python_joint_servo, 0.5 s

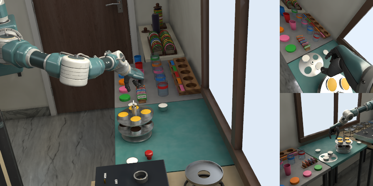R joints 82 56 -101 106 56 -40 59, 563 -128 977, -4 22 -97, 98 20 0, 20, tips 15 23 124, 15 72 126, 6 44 74, -10 40 66, -21 40 59. Torso joints 787. Base. Camera 125 -1631 1745, 26 85 -46, 94 -34 -9
arm.servo_j([1.431, 0.971, -1.765, 1.855, 0.983, -0.705, 1.030])
arm.gripper.move(0.020)
arm.move_thumb(0.015, 0.023, 0.124)
arm.move_index(0.015, 0.072, 0.126)
arm.move_middle(0.006, 0.044, 0.074)
arm.move_ring(-0.010, 0.040, 0.066)
arm.move_little(-0.021, 0.040, 0.059)
torso.move(0.787)
base.move(0.000, 0.000, 0.000)

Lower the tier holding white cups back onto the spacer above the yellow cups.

arm.servo_j([1.240, 0.740, -1.757, 1.641, 0.701, -0.688, 1.223])
arm.move_index(0.015, 0.071, 0.126)
torso.move(0.784)
